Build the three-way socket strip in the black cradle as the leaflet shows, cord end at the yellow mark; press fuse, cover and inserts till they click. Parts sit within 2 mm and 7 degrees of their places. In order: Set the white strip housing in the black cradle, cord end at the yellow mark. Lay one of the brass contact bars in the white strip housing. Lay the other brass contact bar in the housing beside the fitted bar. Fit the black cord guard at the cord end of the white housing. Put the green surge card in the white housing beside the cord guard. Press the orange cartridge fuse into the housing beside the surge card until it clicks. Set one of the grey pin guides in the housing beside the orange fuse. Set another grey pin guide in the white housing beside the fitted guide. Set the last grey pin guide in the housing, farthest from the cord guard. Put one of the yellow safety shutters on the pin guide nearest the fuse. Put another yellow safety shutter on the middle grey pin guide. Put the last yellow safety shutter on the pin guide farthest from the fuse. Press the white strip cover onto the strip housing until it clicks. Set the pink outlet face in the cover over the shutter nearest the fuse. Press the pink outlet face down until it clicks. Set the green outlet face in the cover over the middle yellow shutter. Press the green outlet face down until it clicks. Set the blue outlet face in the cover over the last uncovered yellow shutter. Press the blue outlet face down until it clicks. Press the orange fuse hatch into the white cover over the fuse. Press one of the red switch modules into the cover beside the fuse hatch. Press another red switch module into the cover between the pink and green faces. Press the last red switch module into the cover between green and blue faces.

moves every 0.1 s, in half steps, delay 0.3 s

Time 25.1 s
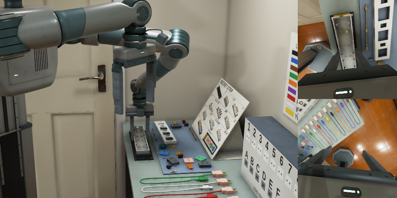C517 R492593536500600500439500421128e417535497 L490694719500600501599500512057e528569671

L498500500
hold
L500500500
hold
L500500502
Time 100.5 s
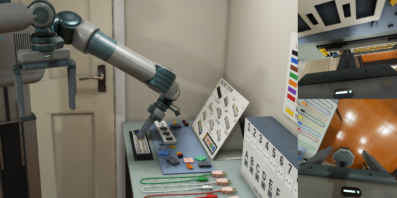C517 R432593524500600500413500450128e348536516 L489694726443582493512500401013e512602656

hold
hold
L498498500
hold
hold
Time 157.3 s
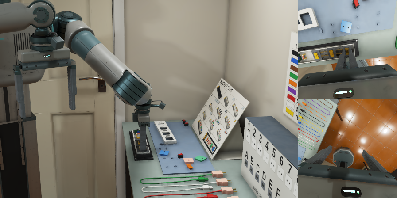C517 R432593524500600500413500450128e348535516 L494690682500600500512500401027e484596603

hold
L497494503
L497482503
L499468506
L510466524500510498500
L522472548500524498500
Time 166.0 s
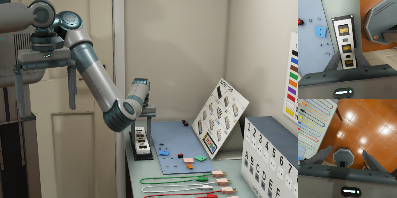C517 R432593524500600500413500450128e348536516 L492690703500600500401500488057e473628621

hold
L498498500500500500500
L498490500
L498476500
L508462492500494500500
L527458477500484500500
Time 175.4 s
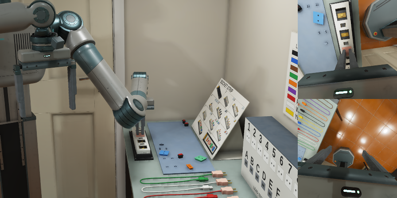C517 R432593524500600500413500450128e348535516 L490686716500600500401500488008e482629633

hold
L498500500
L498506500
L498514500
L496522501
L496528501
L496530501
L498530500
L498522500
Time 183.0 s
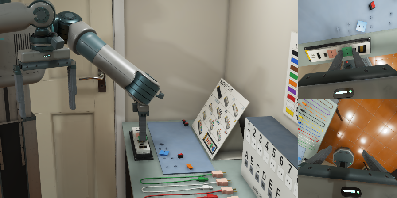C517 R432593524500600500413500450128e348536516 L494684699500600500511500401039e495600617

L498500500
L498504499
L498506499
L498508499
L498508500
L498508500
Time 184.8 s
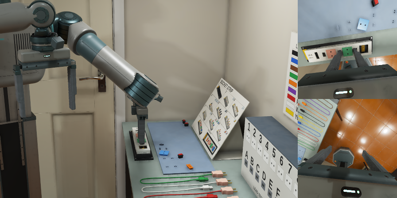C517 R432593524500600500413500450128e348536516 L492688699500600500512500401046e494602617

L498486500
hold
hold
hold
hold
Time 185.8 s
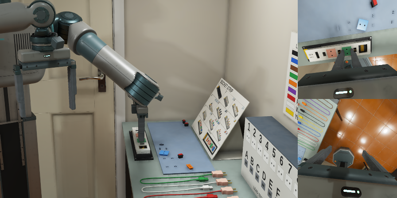C517 R432593524500600500413500450128e348535516 L492686699500600500512500401025e494601617

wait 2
L498500500
L498506500
L498514500
L498520500
L498528500
L498530500
L498530500
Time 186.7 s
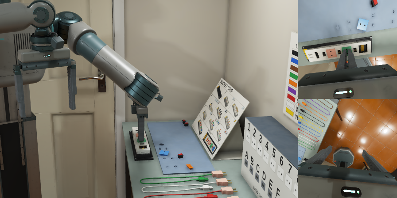C517 R432593524500600500413500450128e348535516 L492687699500600500512500401008e494601617

L498522500
L498508500
L498500500
hold
hold
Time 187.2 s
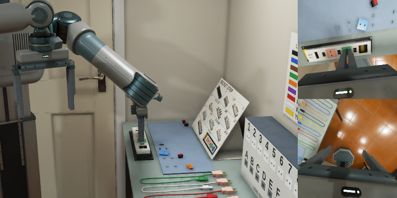C517 R431593524500600500413500450128e348536516 L492687699501600500512500401008e494602617

hold
hold
hold
L499486502500500500540e497496495
L502472500500502500500e498488492
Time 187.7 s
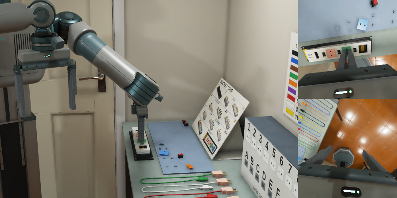C517 R432593524500600500413500450128e348536516 L492687699500600500512500401008e494601617

L520468487500506500500e497476480
L540474470500512498500e493468469
L567486453500526498500e482470457
L585494441500536500500e474474453
L592502437500542500500
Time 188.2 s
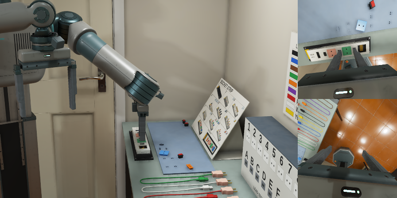C517 R432593524500600500413500450128e348535516 L494683698500600500510500401048e494600617

L589510440500540500500
L569522453500532498500
L550530468500524498500
L526526481
hold
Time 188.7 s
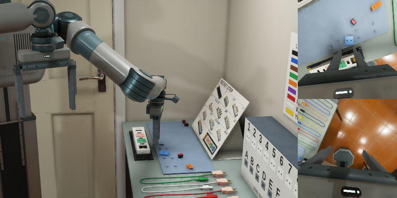C517 R432593524500600500413500450128e348535516 L509683688499600500488500401048e491595609

hold
hold
hold
L502506500500502500500
L508516500
L510524500
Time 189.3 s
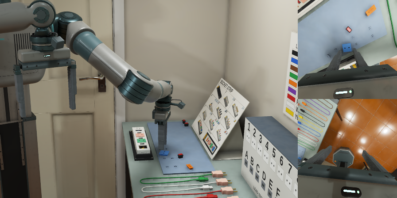C517 R432593524500600500413500450128e348535516 L516688683500600500478500403048e489596607

L508528500500502500500
L504526499
L500524500
L498518500
L498512500
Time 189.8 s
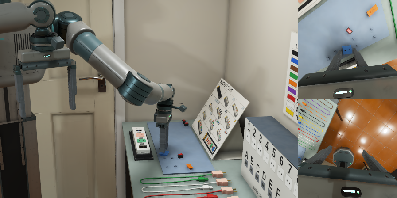C517 R432593524500600500413500450128e348535516 L518692683500600500476500403048e489598608

hold
hold
hold
hold
L496498501500500500485
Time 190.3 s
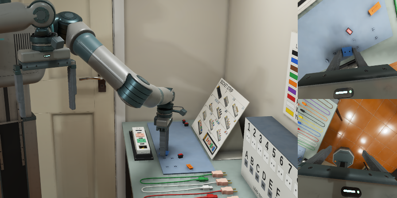C517 R432593524500600500413500450128e348535516 L518695683500600500476500403048e488600609

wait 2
L498498500
L496482501500506498500
L494456501500514498500
L484434500500538500500
L465428500500570500500e467508475
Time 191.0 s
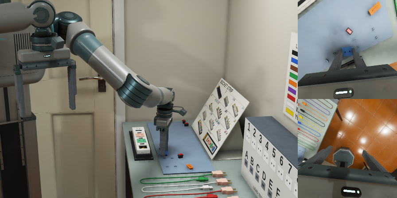C517 R432593524500600500413500450128e348535516 L518695683500600500476500403039e488600609

L444440499500596502500e447536476
L430458500500612500500e429562480
L421478498500616500500e419576486
L415492497498618500500e410586493
L418504499498604500500
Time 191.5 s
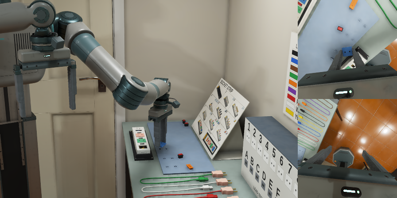C517 R432593524500600500413500450128e348535516 L512684683500600500440500420039e484601606

L426512499499580502500
L445516501500552500500
hold
L486504501500510500500
L496500501
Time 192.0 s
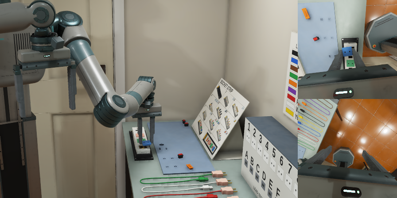C517 R432593524500600500413500450128e348535516 L497683682500600500402500480039e467617604

hold
hold
L498498500
hold
L498500500
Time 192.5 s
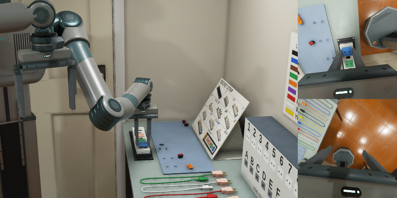C517 R432593524500600500413500450128e348535516 L494684682500600500401500488039e463620605

L499504502500502500500
L500506502
L500508502
L500508502
L499508502
L499508502
L496508501
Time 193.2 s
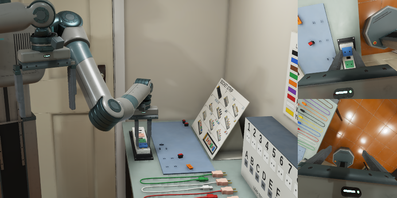C517 R432593524500600500413500450128e348535516 L494685682500600500401500489039e462621605

L498508500
hold
hold
hold
hold
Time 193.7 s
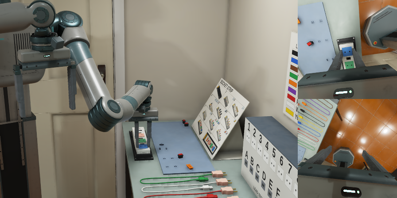C517 R432593524500600500413500450128e348535516 L495687683500600500401500489039e462621605

L498500500500500500510
L498500500500500500507
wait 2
L499496502
L499490502
L499486502
L498488500
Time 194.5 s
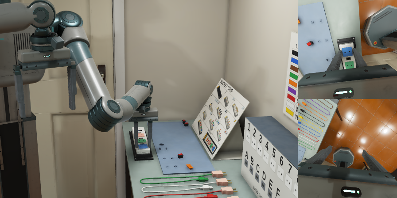C517 R432593524500600500413500450128e348535516 L495688682500600500401500489046e462621605

hold
hold
hold
L498498500500500500463
L499498502
hold
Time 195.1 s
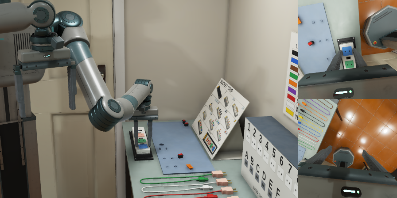C517 R432593524500600500413500450128e348535516 L495686683500600500401500489046e462621605

hold
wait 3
L496500501
L496506501
L496516501
L498522500
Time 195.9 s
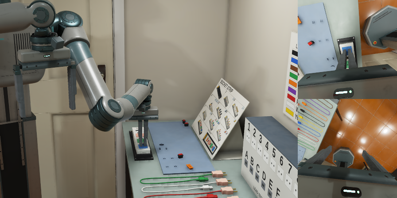C517 R432593524500600500413500450128e348535516 L495686683500600500401500489008e462621605

L498528500
L498530500
hold
L498522500
L498508500
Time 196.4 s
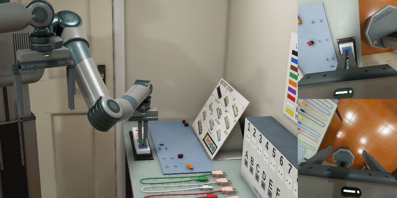C517 R431593524500600500413500450128e348535516 L494687683500600500401501488008e462621605

L498500500
hold
hold
hold
hold
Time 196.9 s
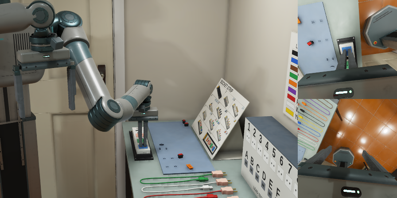C517 R432593524500600500413500450128e348536516 L494687683500600500401500488008e462621605

hold
L498486500500500500504
L501472498
L525468484500498498500
L552476467500496498500
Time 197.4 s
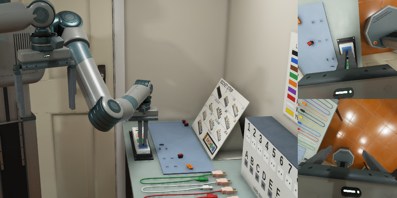C517 R432593524500600500413500450128e348535516 L494687683500600500401500488008e462621605

L582486448500492500500
L602494435500490500500
L612496426500486500500
L615498423500486500500
L617496423500484498500
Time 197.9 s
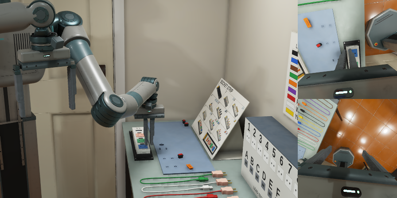C517 R432593524500600500413500450128e348535516 L503683677500600500401500486012e465616602

L617498423500484498500
L612502426500486498500
L605506430500488498500
L587516442500490498500
L566524456
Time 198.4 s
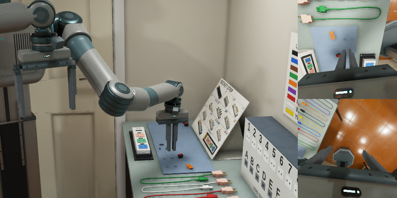C517 R432593524500600500413500450128e348535516 L528683661499600500403499475012e472604598

L539520474
L518510488
hold
hold
L496498501
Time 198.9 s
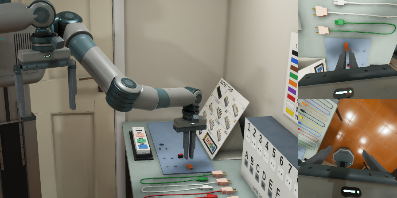C517 R432593524500600500413500450128e348535516 L543687651499600500405499470012e478601600

hold
hold
L499506496500498500500
L500516492
L500524490
L500528492
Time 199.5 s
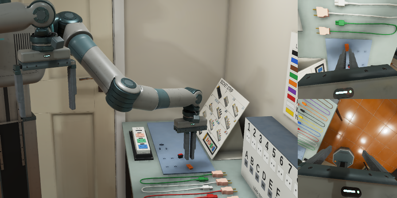C517 R432593524500600500413500450128e348535516 L543687651500600500405500470012e478601600

L501528496
L500524498500498498500
L498518500
L498512500
hold
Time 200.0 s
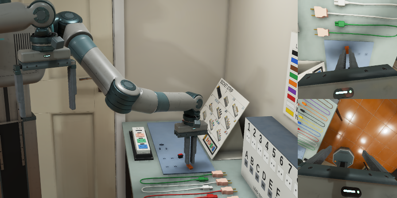C517 R432593524500600500413500450128e348535516 L544692649500600500405500469012e477603601

hold
hold
hold
L498500500500500500488
hold
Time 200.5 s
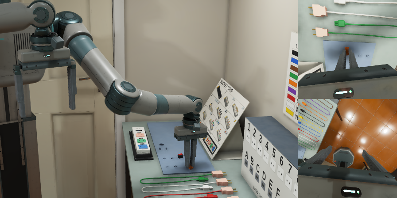C517 R432593524500600500413500450128e348535516 L544694649500600500405500468012e477605602

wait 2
L497496503
L495474503
L490450511500496500500
L477430532500484500500
L459428561500472500500
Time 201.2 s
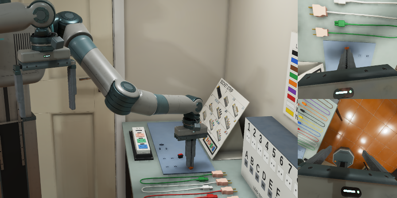C517 R432593524500600500413500450128e348535516 L544694649500600500405500468002e477604602

L441444588500462500500
L430462603500456502500
L425480610500450502500
L424490613500446502500
L422496615500442500500
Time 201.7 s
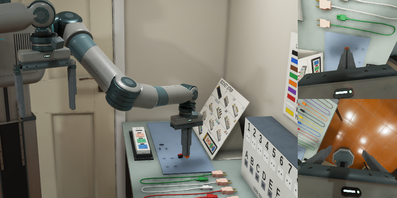C517 R432593524500600500413500450128e348535516 L539683657501600500410501457002e478600600

L422498615500442500500
L422498615500440500500
L422498615500440502500e545516559
L422498615500438502500e549516567
L424498613500438502500e550516574
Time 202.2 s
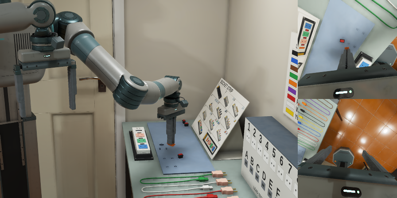C517 R432593524500600500413500450128e348535516 L525681678501600500429500429002e485601606

L424498613500440500500e552514582
L424498613500444500500e552516590
L422498615500446500500e550518597
L424498613500450500500e545518604
L428500605500456500500e538518602
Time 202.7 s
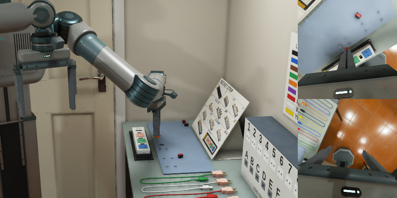C517 R432593524500600500413500450128e348535516 L508681703500600500470500405002e495604621

L434502596500464502500e529518596
L446508576500474502500
L460512557500484502500
L477510532
L487506515502496500500
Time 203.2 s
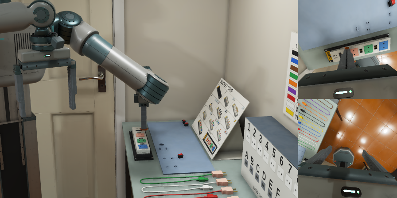C517 R432593524500600500413500450128e348535516 L493682726501600499504499400002e505608643

hold
hold
L498498500
hold
L498500500
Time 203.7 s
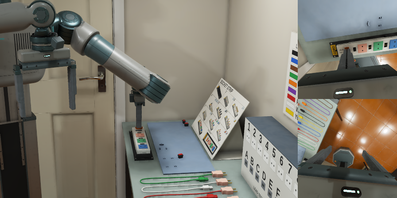C517 R432593524500600500413500450128e348535516 L489684733500600500512500401002e506610651

L498504499
L498506499
L498508499
L498508499
L496508501
L496508501
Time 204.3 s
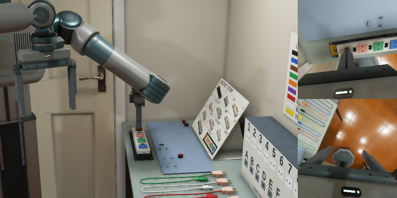C517 R432593524500600500413500450128e348535516 L489684733500600500512500401002e506610651

L496508501
L498506500
L498504500
hold
hold
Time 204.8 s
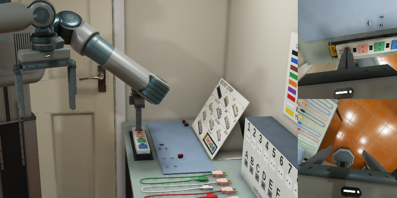C517 R432593524500600500413500450128e348535516 L488687733500600500512500401002e505611651

L498508500
L498516500
L498524500
L498530500
L498530500
L500528500
L500516500
L500504500
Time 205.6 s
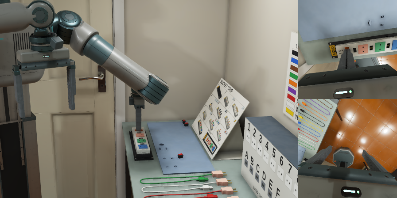C517 R431593524500600500413500450128e348535516 L488687733500600500512500401003e505611651

L500500500
hold
hold
hold
L498500500500502500522
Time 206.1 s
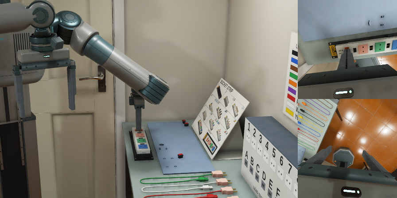C517 R432593524500600500413500450128e348536516 L488687733500600500512500401002e505611651

hold
hold
L498500500
L498496500
L498482500e501496496
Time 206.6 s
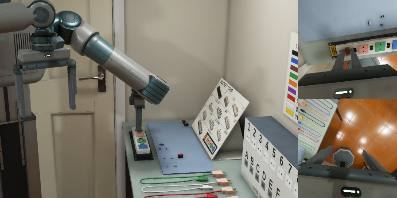C517 R432593524500600500413500450128e348535516 L488687733500600500511500401024e505611651

L501470496e502492491
L517466475500508500500e498486467
L539474450500520500500e492480438
L563484419500538500500e476480407
L579490401500552500500e464482389
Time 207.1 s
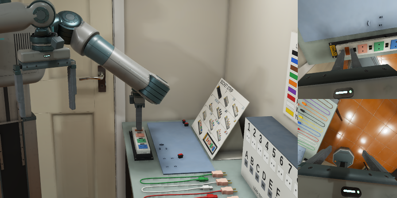C517 R432593524500600500413500450128e348535516 L489685732500600500511500401024e505611651

L587496389500566500500e451488386
L590498386500574498500e444492392
L591498388500580498500e442496403
L591498388498582499500e442496413
L591498388500582498500e445496425
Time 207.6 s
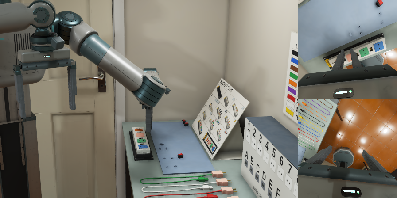C517 R432593524500600500413500450128e348536516 L503682715499600500480500402024e501607633

L590498386498578499500e449496434
L589502389500572498500
L582506396500562498500
L570514412500548498500
L554520432500534498500
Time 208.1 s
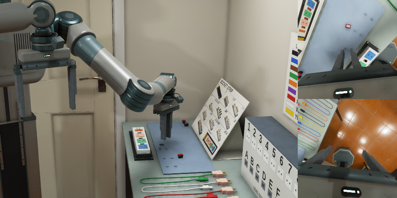C517 R432593524500600500413500450128e348535516 L522682692500600500430500429024e490606616

L533516457500520498500
hold
hold
L498498500
L497498503498500500500
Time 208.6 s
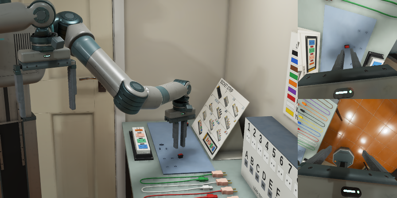C517 R432593524500600500413500450128e348535516 L535685676500600501412500452024e484606610

hold
hold
L498498500
L499502496
L502510491500502500500
